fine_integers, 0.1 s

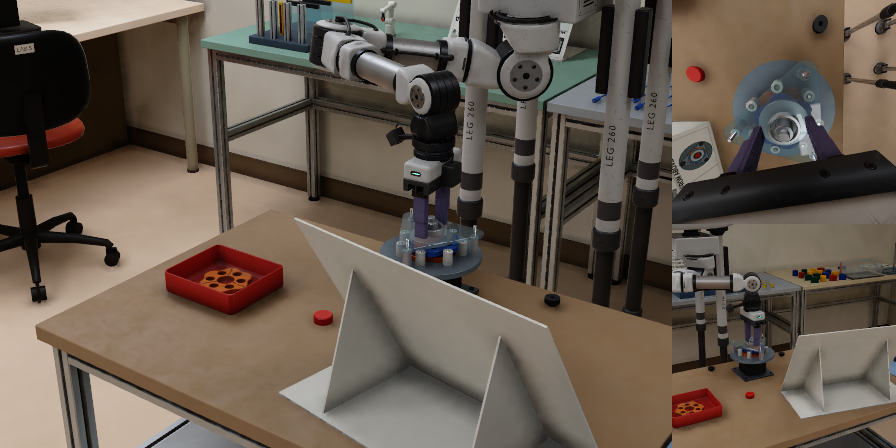R 650 37 916, 0 0 -100, -100 0 0, 57. Base. Camera 2000 778 1591, -75 -52 -40, -56 83 -1
65007,3738,91617,-22241,22167,-28,5704,0,0,0

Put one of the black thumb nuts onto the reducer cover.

65011,3740,92171,-22250,22178,-1,5704,-9,-9,0
